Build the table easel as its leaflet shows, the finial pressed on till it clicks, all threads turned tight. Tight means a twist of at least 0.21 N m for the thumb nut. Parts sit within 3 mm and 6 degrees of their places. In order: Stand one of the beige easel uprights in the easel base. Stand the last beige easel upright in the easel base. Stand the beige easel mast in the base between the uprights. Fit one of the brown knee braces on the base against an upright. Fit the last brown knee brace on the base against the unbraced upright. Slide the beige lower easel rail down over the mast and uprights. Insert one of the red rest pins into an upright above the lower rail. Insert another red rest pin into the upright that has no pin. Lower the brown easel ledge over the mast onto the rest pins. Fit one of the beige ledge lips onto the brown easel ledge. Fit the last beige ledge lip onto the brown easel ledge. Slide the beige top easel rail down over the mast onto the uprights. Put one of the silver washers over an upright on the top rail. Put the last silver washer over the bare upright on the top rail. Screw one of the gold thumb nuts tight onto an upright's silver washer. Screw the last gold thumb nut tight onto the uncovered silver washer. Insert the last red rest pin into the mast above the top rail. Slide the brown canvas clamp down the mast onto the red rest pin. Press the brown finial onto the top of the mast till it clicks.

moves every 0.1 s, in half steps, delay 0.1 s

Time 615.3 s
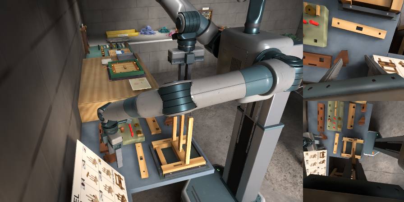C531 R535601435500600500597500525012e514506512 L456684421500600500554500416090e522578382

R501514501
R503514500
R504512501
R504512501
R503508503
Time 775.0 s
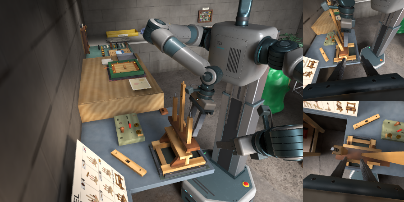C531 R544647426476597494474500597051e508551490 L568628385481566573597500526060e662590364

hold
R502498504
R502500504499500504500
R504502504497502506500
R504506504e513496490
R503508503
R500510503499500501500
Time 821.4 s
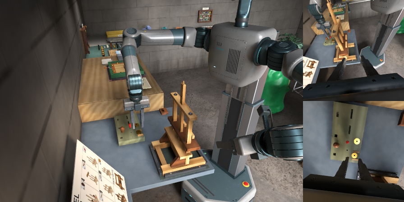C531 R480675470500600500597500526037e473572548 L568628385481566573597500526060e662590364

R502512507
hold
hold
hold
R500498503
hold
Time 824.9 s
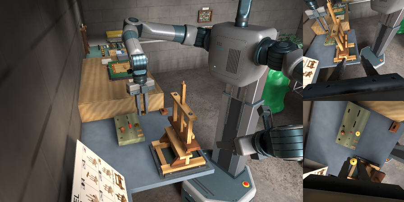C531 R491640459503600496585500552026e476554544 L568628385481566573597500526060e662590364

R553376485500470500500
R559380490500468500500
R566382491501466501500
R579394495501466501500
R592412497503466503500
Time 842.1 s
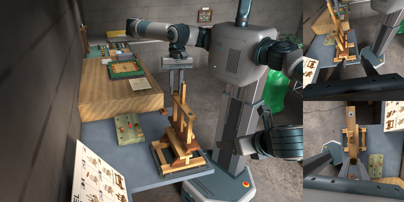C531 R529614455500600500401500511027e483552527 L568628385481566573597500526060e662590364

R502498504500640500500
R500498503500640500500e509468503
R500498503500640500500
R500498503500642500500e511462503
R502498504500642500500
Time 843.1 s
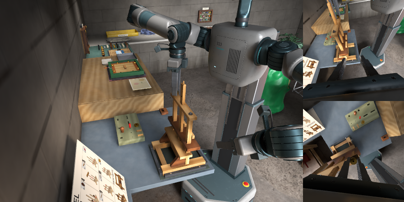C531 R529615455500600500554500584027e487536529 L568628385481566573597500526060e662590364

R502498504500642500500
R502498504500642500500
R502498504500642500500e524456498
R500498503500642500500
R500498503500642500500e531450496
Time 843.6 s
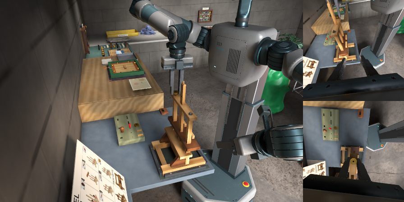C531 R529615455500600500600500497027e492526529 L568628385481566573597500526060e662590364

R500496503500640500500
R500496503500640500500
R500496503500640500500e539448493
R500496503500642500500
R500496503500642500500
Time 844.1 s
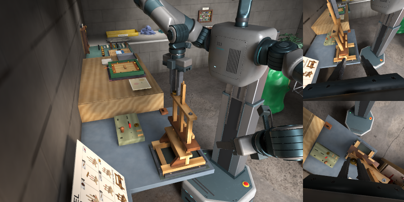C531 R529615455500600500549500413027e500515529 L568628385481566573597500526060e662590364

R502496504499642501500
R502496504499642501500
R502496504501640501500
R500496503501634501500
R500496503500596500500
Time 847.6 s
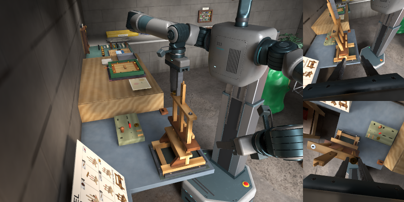C531 R529614455500600500439500580037e483548527 L568628385481566573597500526060e662590364

R500500503500358500500
R502498504500358500500e496532490
R502498504500366500500
R502498504500404500500
R503500503500448500500
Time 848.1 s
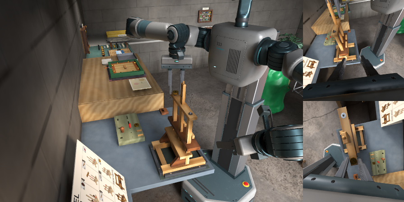C531 R529614455500600500400500492037e482554526 L568628385481566573597500526060e662590364

R500500503
R500498503499496501463
hold
hold
hold
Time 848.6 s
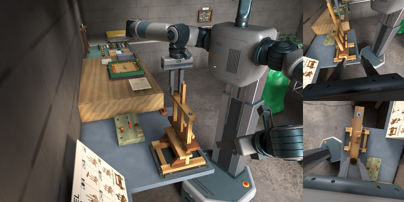C531 R529615455500600500403500478027e482555526 L568628385481566573597500526060e662590364

R500498503500508500500
R500498503500546500500
R500498503500588500500e504480501
R502498504500622500500
R502498504500636500500
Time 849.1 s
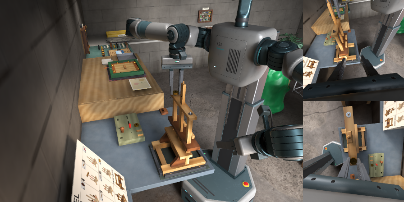C531 R529615455500600500404500527027e482552527 L568628385481566573597500526060e662590364

R502498504500640500500e509468503
R500498503500640500500
R500498503500642500500
R500498503500642500500e510466501
R502498504500642500500
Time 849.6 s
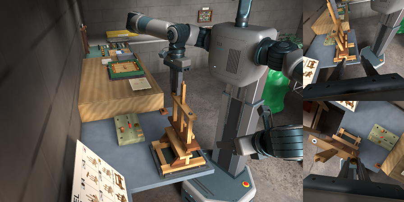C531 R529615455500600500463500593027e484545528 L568628385481566573597500526060e662590364

R502498504500642500500
R502498504500640500500e516462501
R502496504500640500500
R500496503500642500500
R500496503500642500500e517460500
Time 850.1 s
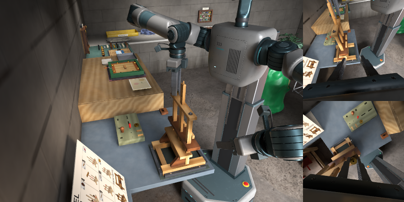C531 R529615455500600500560500580027e487537529 L568628385481566573597500526060e662590364

R502496504500642500500
R502496504500642500500e521456498
R502496504500642500500
R502496504500640500500e527454498
R500496503499640499500
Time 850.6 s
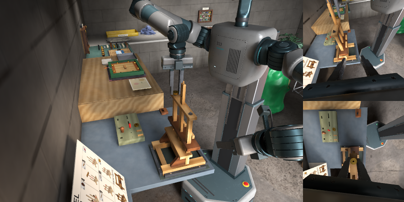C531 R529615455500600500599501490027e491527529 L568628385481566573597500526060e662590364

R500496503499642499500
R500496503500642500500e534450496
R501496501500642500500
R503496503500640500500
R502496504500640500500
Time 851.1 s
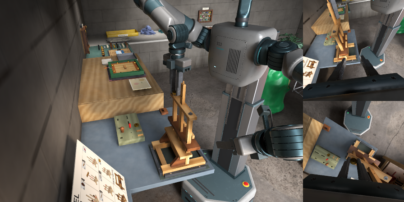C531 R529615455500600500543500410027e499516529 L568628385481566573597500526060e662590364

R502496504500642500500e551444490
R500496503500642500500
R500496503500642500500
R500496503501634501500
R499496504501596501500
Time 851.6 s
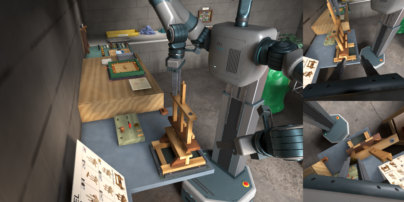C531 R529615455501600500446500416027e510505527 L568628385481566573597500526060e662590364

hold
R499496504500518500500
hold
hold
R502496504
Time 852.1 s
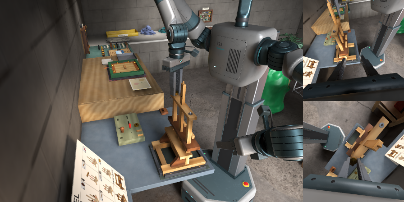C531 R529615455501600500428500430027e513502527 L568628385481566573597500526060e662590364

R503496503501498501510
R503496503501468501500
R502498504500424500500
R500500503500386500500
R499500504499366499500
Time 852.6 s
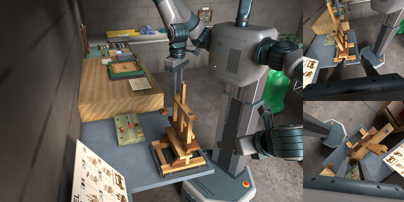C531 R529614455500600500456500410037e509506527 L568628385480566573597500526060e662590364

R499498504500360500500
R502498504500358500500
R502498504499358501500e453558502
R503498503499360499500
R500498503499360499500
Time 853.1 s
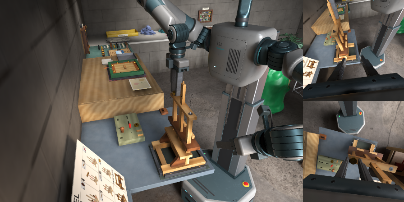C531 R529614455500600500553500415037e497518529 L568628385481566573597500526060e662590364

R500500503500360500500e463556498
R499500504500358500500
R500500503500358500500
R502498504500358500500e473550496
R500498503500360500500
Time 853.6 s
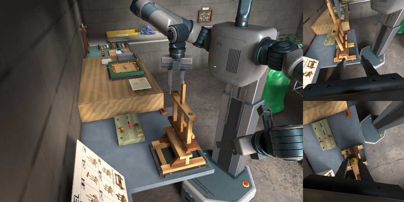C531 R529614455500600500600500502037e490529529 L568628385481566573597500526060e662590364

R502498504500360500500
R502500504500358500500e480548495
R500498503500358500500
R500498503500358500500
R500498503500360500500e486544492
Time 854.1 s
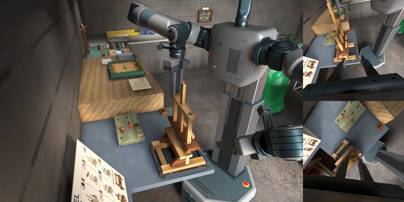C531 R529614455500600500550500587037e486538529 L568628385481566573597500526060e662590364

R502500504500360500500
R502500504500358500500
R502498504500358500500e491540489
R500498503500358500500
R500498503500358500500e494530492
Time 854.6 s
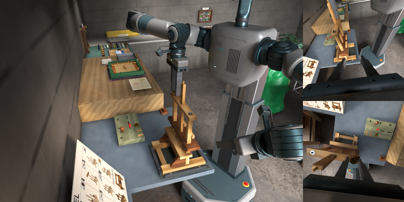C531 R529614455500600500452500588037e484547528 L568628385481566573597500526060e662590364

R500498503500358500500
R502500504500360500500
R502500504500360500500
R500500503500360500500e496534490
R500498503500390500500
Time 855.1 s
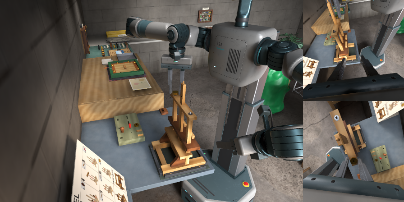C531 R529614455500600500400500505037e482554526 L568628385481566573597500526060e662590364

R500498503500436500500
hold
R502498504499492501463
hold
hold
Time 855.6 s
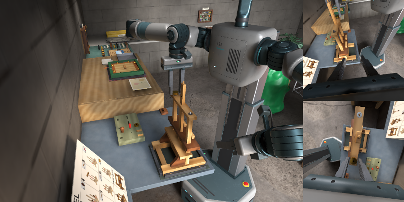C531 R529614455500600500403500476027e482555526 L568628385481566573597500526060e662590364

R500498503
R500498503500502500500
R500498503500532500500
R500498503500574500500
R500498503500608500500
R500498503500624500500e506472503
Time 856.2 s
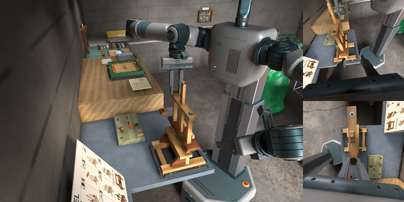C531 R529614455500600500400500509027e482554526 L568628385481566573597500526060e662590364

R502498504500630500500
R502498504500632500500
R502498504500632500500e509468503
R500498503500632500500
R500498503500632500500
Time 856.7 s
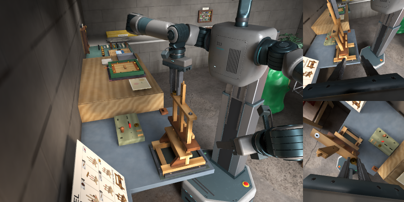C531 R529615455500600500457500590027e484546528 L568628385481566573597500526060e662590364

R502498504500632500500
R502498504500632500500e513466501
R502498504500634500500
R502498504500634500500
R500498503500632500500e514464500
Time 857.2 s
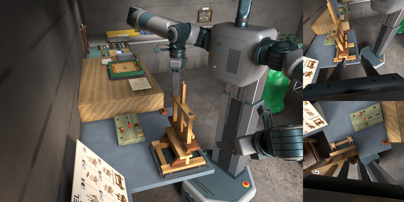C531 R529615455500600500542501591027e486539529 L568628385481566573597500526060e662590364

R500498503501632499500
R500496503501632499500
R502496504500632500500e520460500
R502496504500632500500
R502496504500602500500
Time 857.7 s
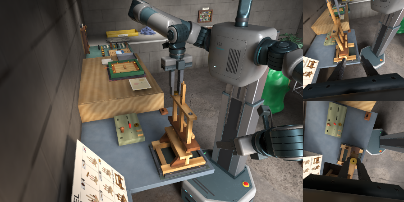C531 R529615455500600500598500519027e490531529 L568628385481566573597500526060e662590364

R502496504500560500500
hold
hold
hold
hold
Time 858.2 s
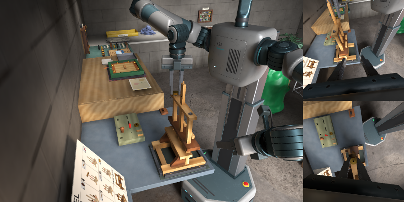C531 R529615455500600500600500492027e491528529 L568628385481566573597500526060e662590364

R502496504500540500500
R500496503500580500500e517472497
R500496503500610500500
R501496501500616500500
R503496503500604500500
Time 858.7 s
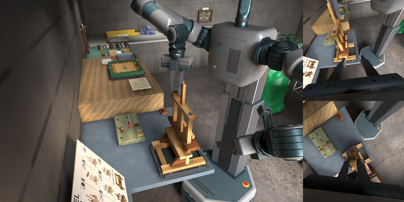C531 R529615455500600500583500444027e494523529 L568628385481566573597500526060e662590364

R502496504500586500500
R502496504499574501500e521472498
R500496503500568500500
R500496503500568500500
R500496503500568500500
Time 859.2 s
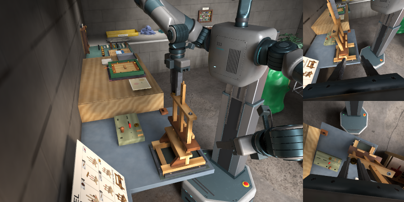C531 R529615455500600500539500408027e498517529 L568628385481566573597500526060e662590364

R500496503500568500500
R500496503500564500500
R500496503499546501500
R500496503
hold
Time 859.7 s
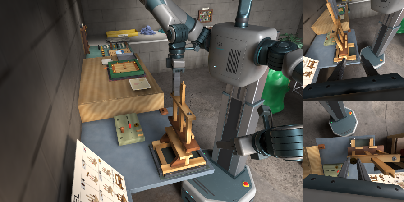C531 R529615455500600500502500400027e501513529 L568628385481566573597500526060e662590364

R500496503500506500500
hold
hold
R502496504500502500510
hold
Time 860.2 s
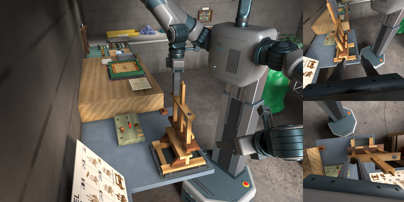C531 R529615455500600500501500400037e502513529 L568628385481566573597500526060e662590364

hold
hold
R500494503
R500484503
R490468504
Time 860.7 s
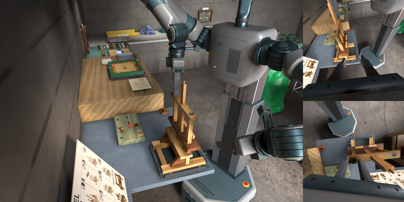C531 R529614455500600500500500400037e502512529 L568628385481566573597500526060e662590364

R475454509499498499500e496490524
R445452517497496500500
R416460525496492499500
R393480533494492497500
R382504537494490497500
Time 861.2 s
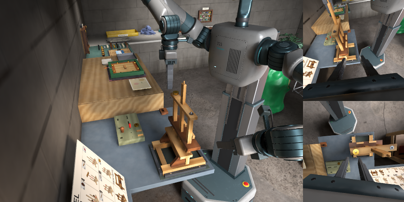C531 R517606458501600498504498400037e498512539 L568628385480566573597500526060e662590364

R383532538496490499505
R393560536497490500500
R407584536497490500500
R419602536499490501500
R430612538499490501500
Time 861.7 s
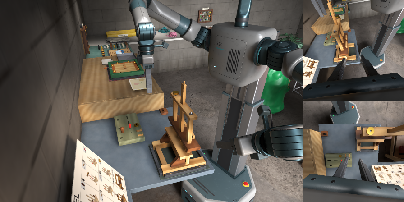C531 R495618465503600496511495401042e486525549 L568628385481566573596500526060e662590364

R440620540499490501500e463568512
R449622542500492503500e468568511
R454624545500490503500e464582515
R460624548502490504500e461598521
R464624552503490503500e464600523
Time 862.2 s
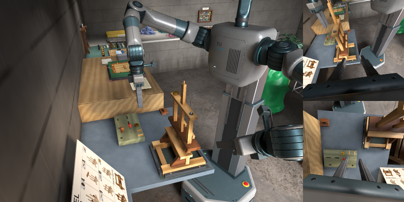C531 R483644473502600496518496402042e478541553 L568628385481566573597500526060e662590364

R469624556503492503500e467608529
R472624559503492503500e472600532
R477616559503492503500
R483604553503492503500e485582522
R490580540503494503500e489574517
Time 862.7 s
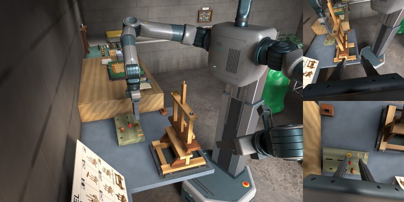C531 R477670484501600499524499403042e473560560 L568628385481566573597500526060e662590364

R495552526e493556510
R497528514501498501500
hold
hold
hold
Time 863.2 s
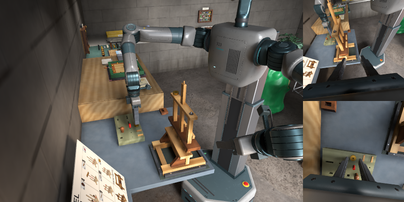C531 R476677487500600500526500403042e472567562 L568628385481566573597500526060e662591364

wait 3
R500500500
R500502500
hold
R500500503
hold
